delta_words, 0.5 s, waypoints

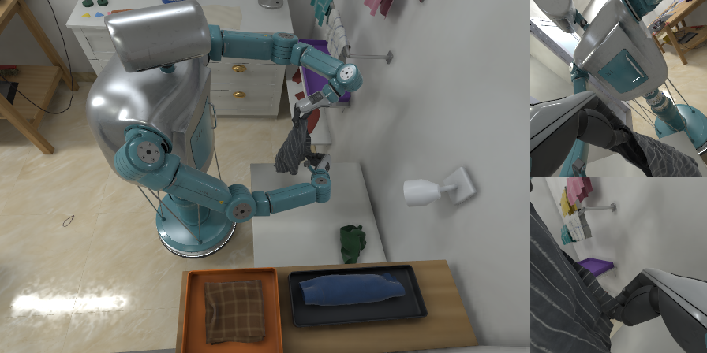R 247 888 626, -42 57 70, 84 -3 53, 0, tips 14 41 124, 20 49 125, 4 46 125. L 171 729 655, -18 98 -8, 91 19 38, 0, tips 14 -40 125, 20 -50 125, 4 -48 126. Base. Camera 1079, 7 86 51, 100 -8 0

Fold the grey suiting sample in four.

R right 3 up 27 near 28 tipnear 11 ccw 10 tipright 8t503518493i500488495m501495497 L right 4 down 8 away 16 tipaway 1 ccw 5 tipright 2t503480492i500512495m501507496 B500500500
